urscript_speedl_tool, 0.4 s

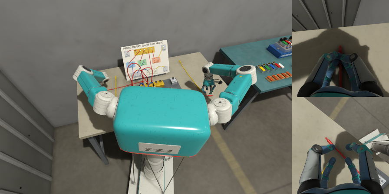R 509 983 834, 26 95 -19, -96 23 -17, 40, tips 0 -26 123, 26 0 123, 0 27 123, -26 0 123. L -472 1059 878, -69 71 -13, -62 -49 61, 1, tips 0 2 120, 6 0 122, 0 -12 120, -12 0 120. Base. Camera 1075, 1 79 62, 100 -1 0

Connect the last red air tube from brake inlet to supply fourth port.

speedl(in_tool([0.000, -0.016, 0.008, 0.67, 0.03, -0.91]), a=5) # right
rq_move(175) # right
set_thumb([0.000, 0.000, 0.000]) # right
set_index([0.000, 0.000, 0.000]) # right
set_middle([0.000, 0.000, 0.000]) # right
set_ring([0.000, 0.000, 0.000]) # right
speedl(in_tool([0.000, 0.000, 0.000, 0.00, 0.00, 0.00]), a=5) # left
rq_move(255) # left
set_thumb([0.000, 0.000, 0.000]) # left
set_index([0.000, 0.000, 0.000]) # left
set_middle([0.000, 0.000, 0.000]) # left
set_ring([0.000, 0.000, 0.000]) # left
set_base([0.000, 0.000, 0.000])
